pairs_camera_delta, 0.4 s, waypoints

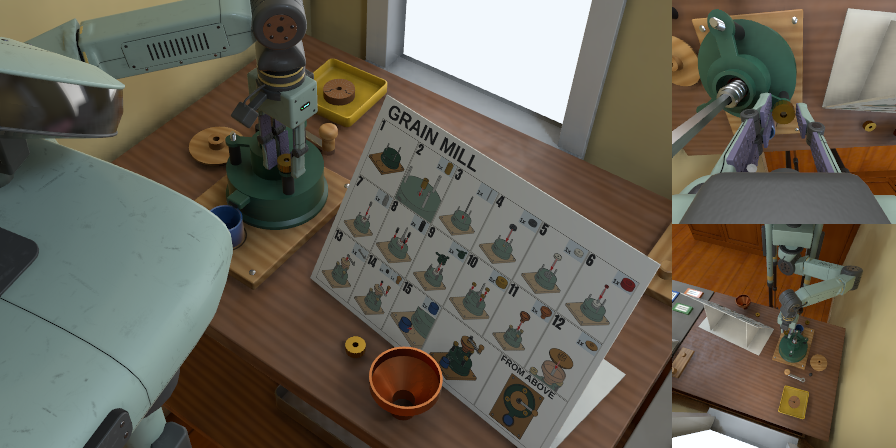R -71 -95 1268, 1 69 73, 74 49 -46, 31. Base. Camera 1004, -1 -68 -73

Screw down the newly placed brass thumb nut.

position x=-1 y=-1 z=+0 rotation rx=-0.3 ry=-39.1 rz=-41.5 grip=+5 | base forward=+0 left=+0 turn_left=+0.0
